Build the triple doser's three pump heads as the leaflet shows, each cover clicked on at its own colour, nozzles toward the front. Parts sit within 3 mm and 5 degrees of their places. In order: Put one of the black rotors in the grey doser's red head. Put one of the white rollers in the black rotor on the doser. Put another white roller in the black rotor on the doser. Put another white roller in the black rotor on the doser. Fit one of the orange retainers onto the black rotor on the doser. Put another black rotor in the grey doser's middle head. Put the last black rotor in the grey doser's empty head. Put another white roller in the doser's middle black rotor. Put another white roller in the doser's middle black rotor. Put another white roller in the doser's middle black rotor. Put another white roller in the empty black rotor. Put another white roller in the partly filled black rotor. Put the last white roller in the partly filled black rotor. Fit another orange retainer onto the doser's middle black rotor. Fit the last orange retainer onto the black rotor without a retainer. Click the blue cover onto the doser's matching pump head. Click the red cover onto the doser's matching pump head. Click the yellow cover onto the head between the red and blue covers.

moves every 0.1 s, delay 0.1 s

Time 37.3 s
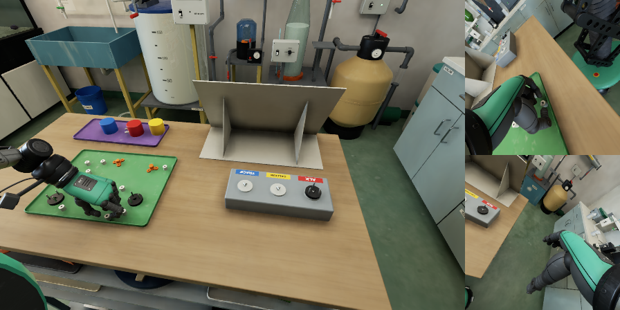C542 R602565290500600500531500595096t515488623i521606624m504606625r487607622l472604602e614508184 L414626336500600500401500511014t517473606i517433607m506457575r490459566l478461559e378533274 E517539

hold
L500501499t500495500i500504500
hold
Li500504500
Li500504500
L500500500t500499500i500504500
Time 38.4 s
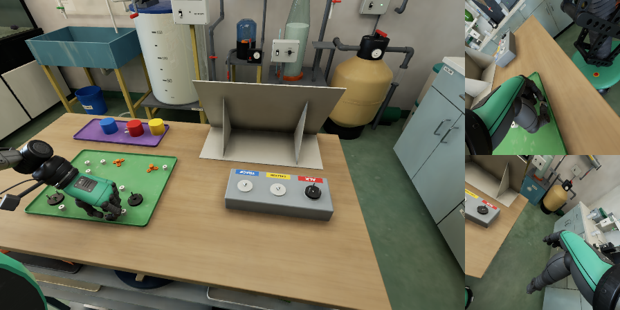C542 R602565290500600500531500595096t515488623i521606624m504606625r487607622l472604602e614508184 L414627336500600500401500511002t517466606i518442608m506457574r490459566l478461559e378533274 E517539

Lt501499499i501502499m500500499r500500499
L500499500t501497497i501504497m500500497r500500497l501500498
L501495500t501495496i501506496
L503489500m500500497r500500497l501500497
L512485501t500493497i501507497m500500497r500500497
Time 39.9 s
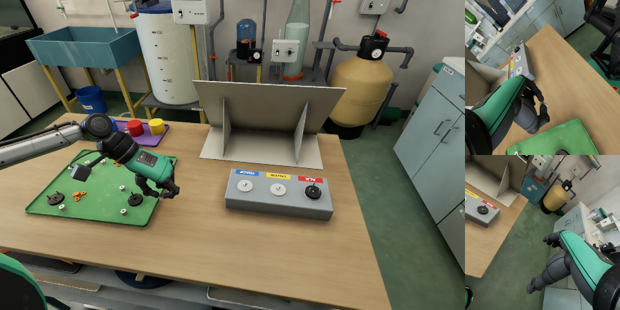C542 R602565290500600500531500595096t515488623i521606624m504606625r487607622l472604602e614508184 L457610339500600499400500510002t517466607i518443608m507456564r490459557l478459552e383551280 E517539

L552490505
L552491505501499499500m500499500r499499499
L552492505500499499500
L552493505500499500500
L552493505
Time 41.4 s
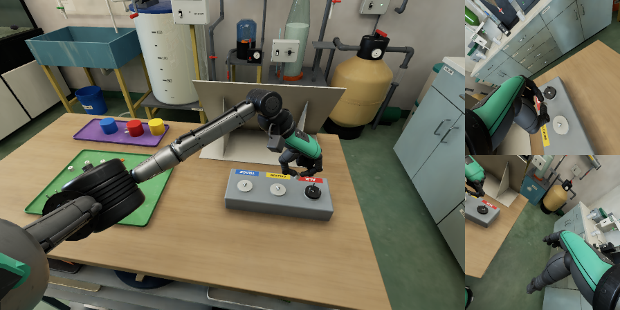C542 R602565290500600500531500595096t515488623i521606624m504606625r487607622l472604602e613508184 L542601346499600499400499506002t517466607i518443608m507455563r490457556l478458551e448570310 E517539

L519510502
L507510502
L501507501
hold
hold
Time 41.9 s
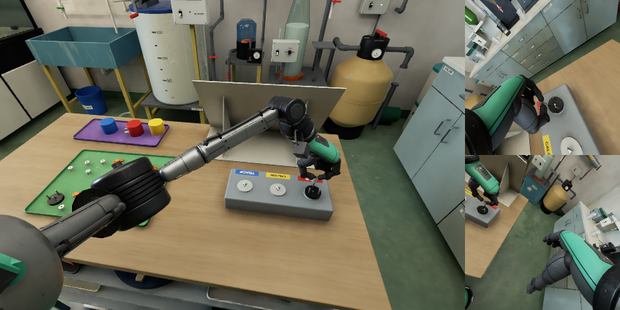C542 R602565290500600500531500595096t515488623i521606624m504606625r487607622l472604602e614508184 L552605347500600500400500505002t517466607i518443608m507455563r490457556l478458551e457569309 E517539

hold
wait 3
L500499499
hold
hold
hold
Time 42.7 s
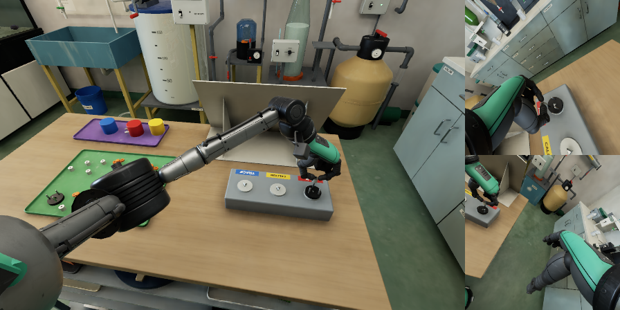C542 R602565290500600500531500595096t515488623i521606624m504606625r487607622l472604602e613508184 L552605347500600500400500505002t517466607i518443608m507455563r490457556l478458551e457570309 E517539

L500500500
L501501500
L501503499
L500505499
L500504500t500494497i501507495
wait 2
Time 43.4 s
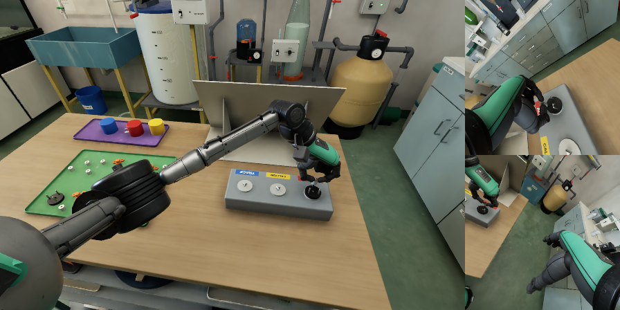C542 R602565290500600500531500595096t515488623i521606624m504606625r487607622l472604602e613508184 L552607347500600500400500505002t517466607i518443608m507455563r490457556l478458551e457570308 E517539

hold
L500504500
L500509499
L499510499
L499508500
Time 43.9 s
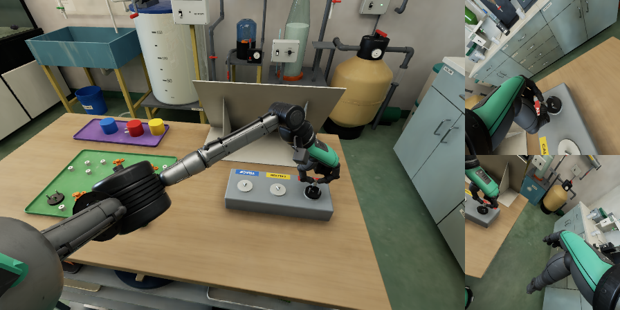C542 R602565290500600500531500595096t515488623i521606624m504606625r487607622l472604602e614508184 L552609347500600500400500505003t517467607i519443607m507455563r490457556l478458551e457571308 E517539

L500506500
hold
hold
L500499500t501495498i501505498
Lt500498499i500502499
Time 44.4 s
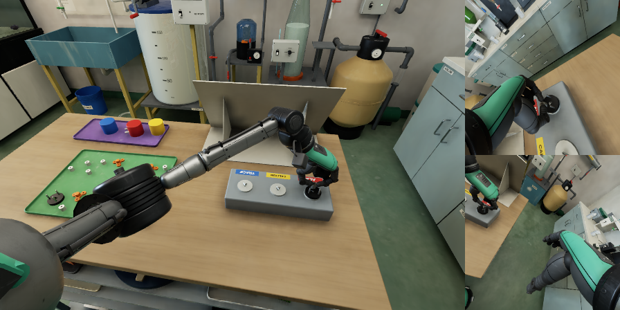C542 R602565290500600500531500595096t515488623i521606624m504606625r487607622l472604602e614508184 L552611347500600500400500505003t517467607i518443608m507455563r490457556l478458551e457572308 E517539

Lt500501500i500499500
L499499500t500502500i500498500
L499498500t500503500i500497500
L500496500t500505501i499493500m500501503r500501502l500501502
L500492500t500506501i499492500m500502507r500501504l500501503
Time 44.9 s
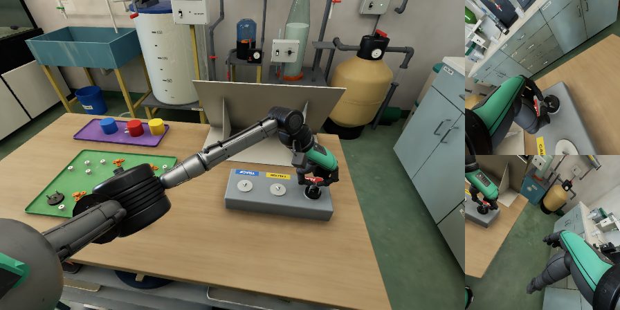C542 R602565290500600500531500595096t515488623i521606624m504606625r487607622l472604602e614508184 L552611347500600500400500505006t517469607i518441608m507455563r490457556l478458551e457572308 E517539

L500489500t500504500m500502507r501503505l501502506
L500484500t500501499m500501507r500501506l500500504e498492505
L500481500m500500505r500500504l500500502
L500483500i500499500r500499503l500500502
L500487500r500500502
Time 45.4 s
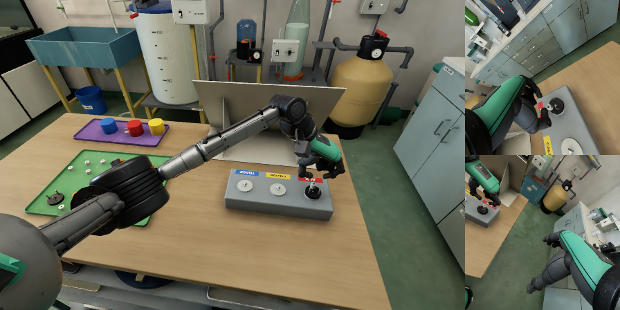C542 R602565290500600500531500595096t515488623i521606624m504606625r487607622l472604602e614508184 L552603347500600500400500505013t517473607i517433608m507457573r490459563l478460556e457569309 E517539

Lr500500502
L500497500m500500501l501500502
Lr500500501
hold
Ll500501501
Lt501503504i499496506
Lt501512514i497485515
Lt502524517i498471516
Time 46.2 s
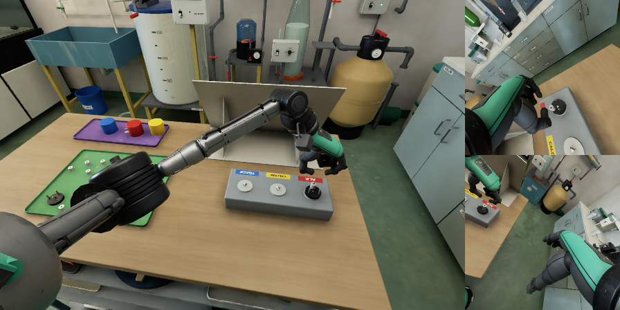C542 R602565290500600500531500595096t515488623i521606624m504606625r487607622l472604602e613508184 L552600346500600500400500505014t517474607i517432609m506457574r490459566l478461560e457567310 E517539

Lt500532513i499468509
Lt498526504
Lt497515499i501490498
Lt497507498
Li500499500
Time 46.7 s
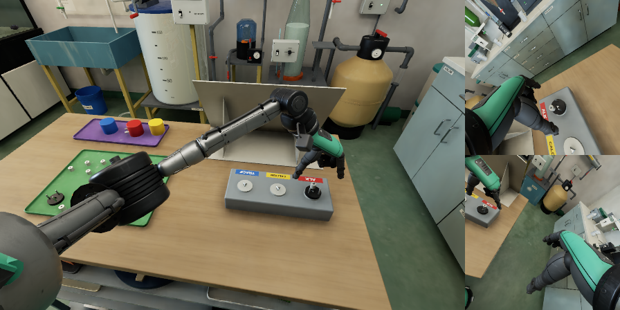C542 R602565290500600500531500595096t515488623i521606624m504606625r487607622l472604602e613508184 L552600346500600500400500505068t517509624i515395624m506457574r490459566l478461560e457567310 E517539

hold
Lt500496501i500501500
L498497501500499500500t500488501i500509501
L494493502500498500500t500483501i500514501
L485491504500495500500t500486501i500514501
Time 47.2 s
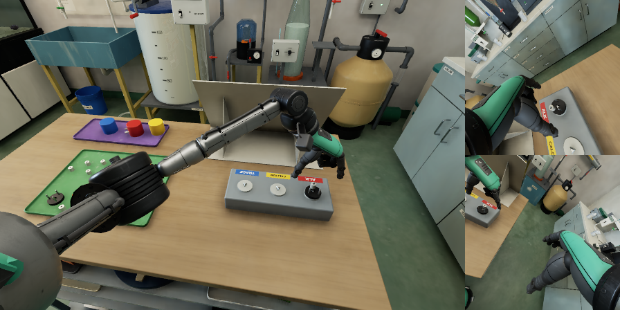C542 R602565290500600500531500595096t515488623i521606624m504606625r487607622l472604602e613508184 L552600347500600500400500505064t515507624i515399625m506457574r490460566l478461560e456567310 E517539

L475492507500491500500t500487500i500513500
L464495511500487500500t500487500i500512500
L455498514500484499500t500488500i500511500
L451500515500481499500t500489500i500512500
L450503515500480500500t500491500i500512500
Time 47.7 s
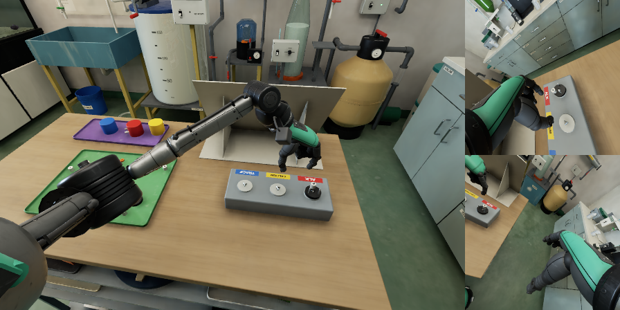C542 R602565290500600500531500595096t515488623i521606624m504606625r487607622l472604602e613508184 L537597352501600500401501485032t515485624i515420625m506457574r490460566l478461560e442570310 E517539

L450505515500480500500t500492500i500505500
L450506515500481500500t500498500i500505500
L451506515500481500500t500497500
L451507515500480500500t500498499i500505499m500500499l501500499
L450509515500480500500t500500499i500501500m499500500l501500500e466494485
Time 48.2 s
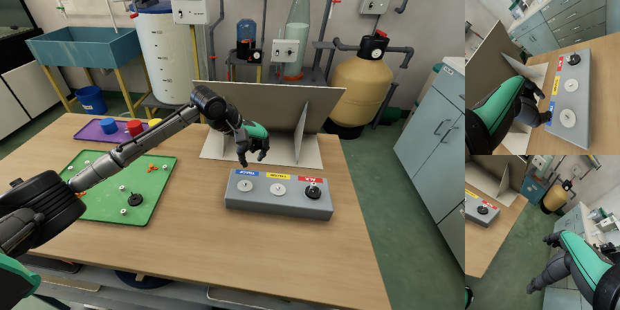C542 R602565290500600500531500595096t515488623i521606624m504606625r487607622l472604602e613508184 L510599360502600501413502450017t515476625i515431626m507457574r490460566l478461560e419572303 E517539

L450509515500481500500t500499500
L451509514500481500500
L451510515501480501500
L452511515501480501500
L452512514500480500500
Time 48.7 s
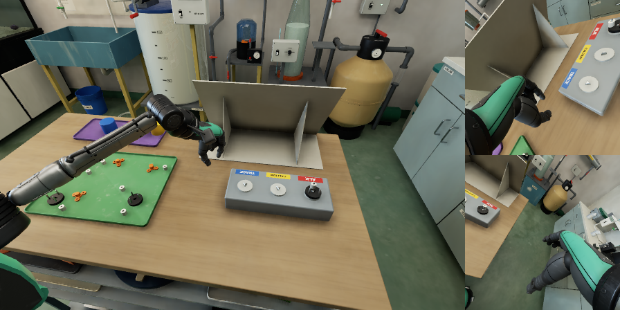C542 R602565290500600500531500595096t515488623i521606624m504606625r487607622l472604602e614508184 L482604369502600502438502421015t515475624i516432626m506457574r490459566l479461560e403568294 E517539

L452513514500481500500
L452515515501481500500
L453517514501480500500m501500500
L454518514501481501500
L461519511501484501500
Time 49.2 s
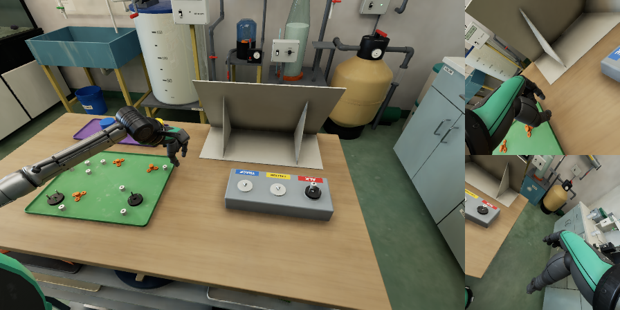C542 R602565290500600500531500595096t515488623i521606624m504606625r487607622l472604602e614508184 L456612378502600503471503404015t515474624i516432626m506457574r490459566l479461560e394565287 E517539

L471520508501489500500
L484519505500494500500
L494515502
L499509500
hold
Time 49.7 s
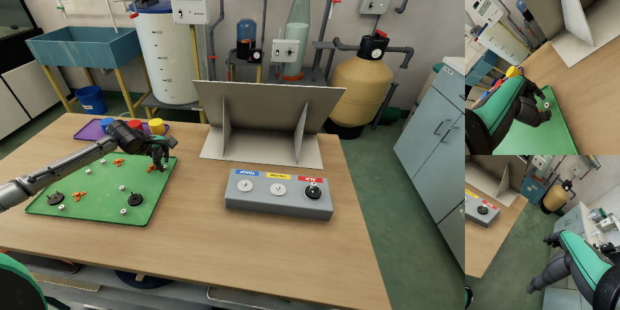C542 R602565290500600500531500595096t515488623i521606624m504606625r487607622l472604602e614508184 L443622382501600503489503401015t515474624i516432626m507457574r490459566l479461560e393567285 E517539

hold
L501501499t500499500i500502500
L502502500t500495500i500505500
Li500505500
L500500500t500495500i500506500
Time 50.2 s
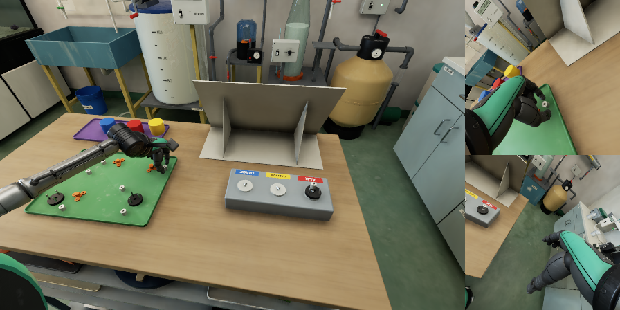C542 R602565290500600500531500595096t515488623i521606624m504606625r487607622l472604602e614508184 L443624382501600503489503401013t515473624i516434626m507457574r490459566l479461560e393567285 E517539

Lt500496500i500506500
Lt499496500i500506500
Lt500496500i501506500
L500499500t500495500i501505500
L500495500t501496499i501505498l500500499
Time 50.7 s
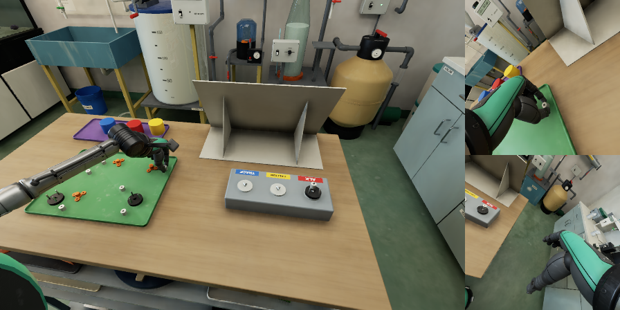C542 R602565290500600500531500595096t515488623i521606624m504606625r487607622l472604602e614508184 L443624382501600503489504401003t515467625i516441626m507457574r490459566l479461560e393567285 E517539

L501489500t501494498i501507497m500500497r500500497l500500498
L507480498l500500497
L514473495500499501500t500491498i501509498m500500497r500500497
L526471491i501508498m500500497r500500497l501500497e503496507
L537473487500499500500
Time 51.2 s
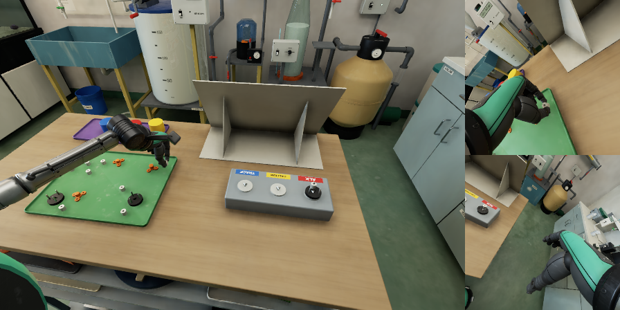C542 R602565290500600500531500595096t515488623i521606624m504606625r487607622l472604602e614508184 L446616381500600504489504401002t515467625i516443626m507457571r490460563l479461557e393566286 E517539

L544476485t501492498m500500497r500499497l500499498
L546480484500499500500
L548484484
L549486483500499500500m500499498l500499499
L549488483
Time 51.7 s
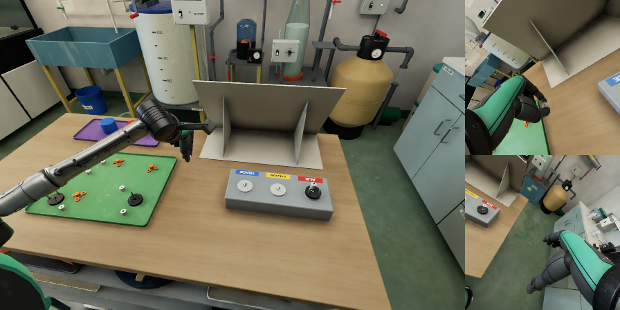C542 R602565290500600500531500595096t515488623i521606624m504606625r487607622l472604602e614509184 L469604372500600504491504400002t515466625i516443626m507457568r490459560l479460554e401570292 E517539

L549490483
L550491482499499500500e534508516
L550492482
L549493483500499499500
L549495482
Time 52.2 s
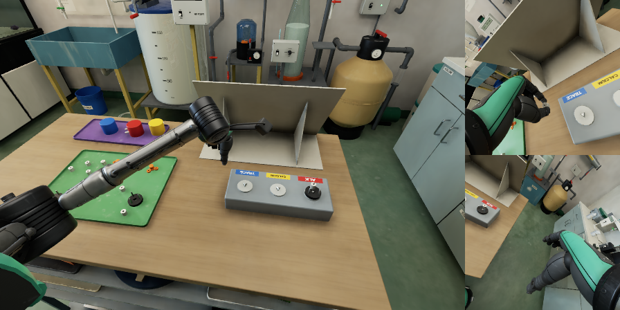C542 R602565290500600500531500595096t515488623i521606624m504606625r487607622l472604602e614509184 L496599362500600503493503400002t515466625i516443626m507456566r490459559l478459554e420576300 E517539

L550496482
L550497482500499500500
L550499482
L550500482e543497504
L549502483
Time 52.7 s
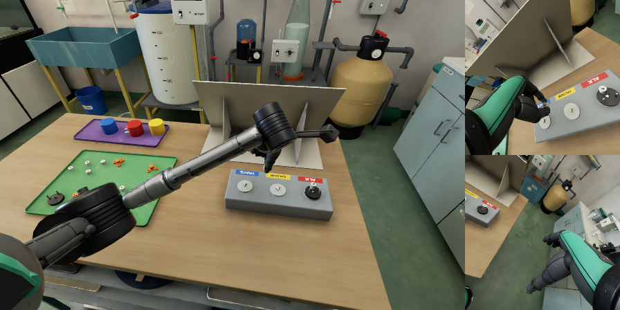C542 R602565290500600500531500595096t515488623i521606624m504606625r487607622l472604602e614509184 L523597352500600503494503400002t515466625i516443626m507456566r490459559l478459554e444579304 E517539

L546505484501499500500
L539508485
L530510488
L518511493
L507510497
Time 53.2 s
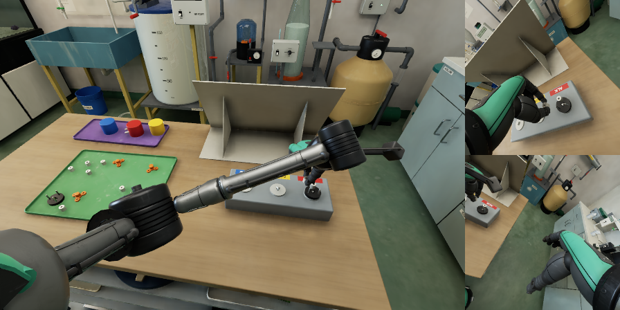C542 R602565290500600500531500595096t515488623i521606624m504606625r487607622l472604602e613509184 L546600344499600504495504400002t515466625i516443626m507456566r490459559l478459554e463577302 E517539

L501507499
L500502500
hold
hold
L500499499
L501500498
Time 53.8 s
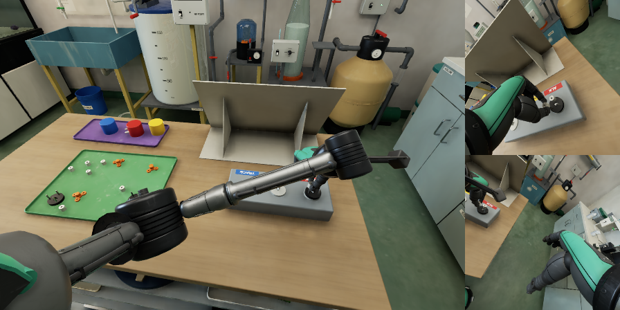C542 R602565290500600500531500595096t515488623i521606624m504606625r487607622l472604602e614509184 L548603343500600504495504400002t515466625i516443626m507456566r490459559l478459554e465578301 E517539

L500503498t502491498i501508498
L500506499
hold
hold
L500500500
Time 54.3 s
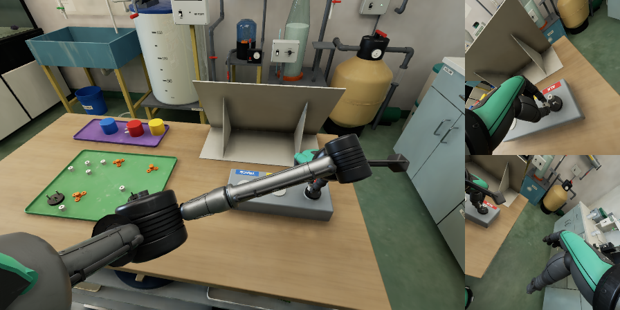C542 R602565290500600500531500595096t515488623i521606624m504606625r487607622l472604602e614509184 L548605342500600504495504400002t516466625i516442627m507456566r490459559l478459554e465579300 E517539

hold
L500501500
L500504500
L500508500
L499509500
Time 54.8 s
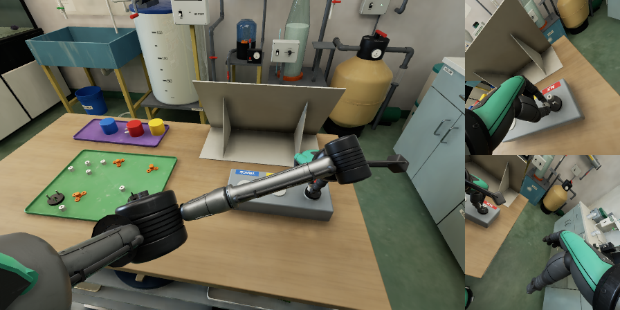C542 R602565290500600500531500595096t515488623i521606624m504606625r487607622l472604602e614509184 L548606342500600504495504400002t516466625i516442627m507456566r490459559l478459554e465579300 E517539

L499508500
L500505500
hold
hold
L500499500t500494498i501507498
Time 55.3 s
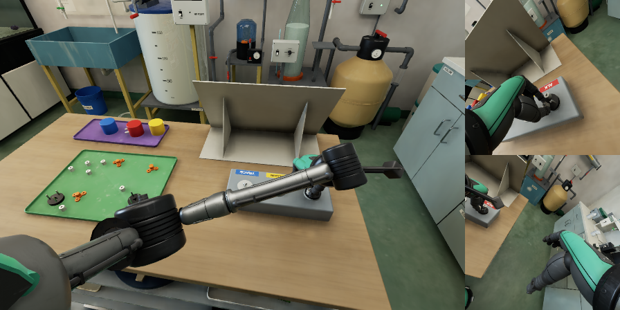C541 R602565290500600500531500595096t515488623i521606624m504606625r487607622l472604602e614509184 L548609342500600504495504400002t516466625i516442627m507456566r490459559l478459554e464580299 E517539

Lt500498499i500502499
L500499500t500501500i500499500
Lt500501500
L500498500t500502500i500498500
L500496500t500502500i499497500
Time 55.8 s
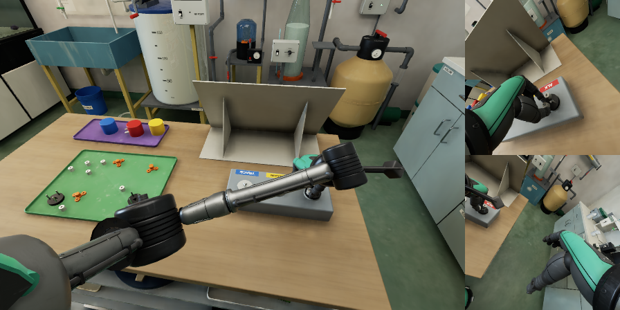C542 R602565290500600500531500595096t515488623i521606624m504606625r487607622l472604602e614509184 L548609342500600504495504400004t516468625i516441627m507456566r490459559l478459554e464580299 E517539

L500492500t500505500i499493500m500500501r500500501l500500501e500495504
L498488500t500508499i499490499m500501503r500500502l500500502
L488486502499502500500t500505499i500493499m500501504r500500503l500500503
L476486505499505500500m500501504r500500503
L462489507500509500500m499501504r500500503
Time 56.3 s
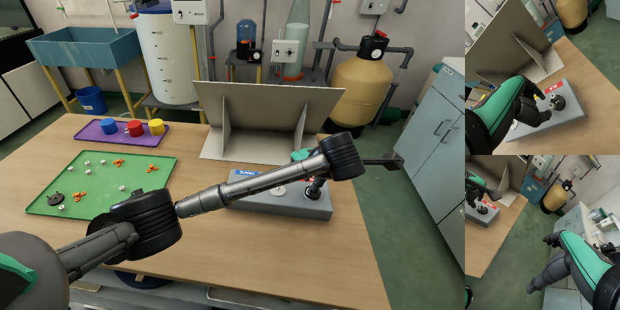C541 R602565290500600500531500595096t515488623i521606624m504606625r487607622l472604602e613509184 L545603343500600503493503400015t516475624i515432626m507457570r490459562l478459556e462579301 E517539

L453494507500512500500m499500502l500500502
L448498507499513500500i500501500m500500502r500500502e441501500
L447500506499513500500m500499502e439497496
L448502504500513500500r500501501l500501501e439495491
L448503503500514500500r500501501
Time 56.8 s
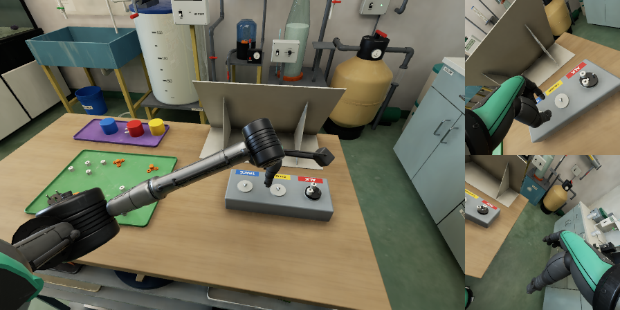C542 R602565290500600500531500595096t515488623i521606624m504606625r487607622l472604602e614509184 L519601347501600504471504404015t516475624i515432626m506457573r490459565l478459558e434579302 E517539

L447504502499514501500l501501501
L447504501499513500500
L447506500499513500500
L447506499499514500500
L448506498499514500500
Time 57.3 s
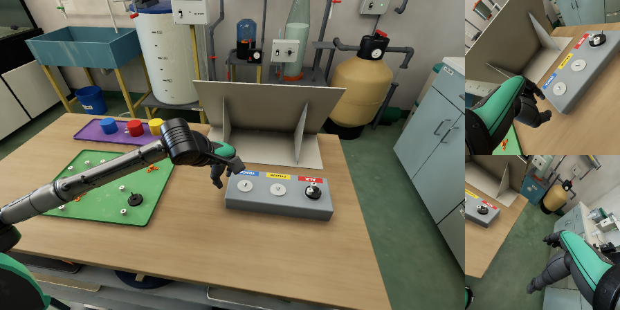C542 R602565290500600500531500595096t515488623i521606624m504606625r487607622l472604602e614508184 L490604348502600503447503415015t516475624i515432626m506456574r490460566l479461559e402571292 E517539

L448507497499513500500
L448508495499513500500
L448509494499514500500
L448509494500514500500
L448510493499514500500
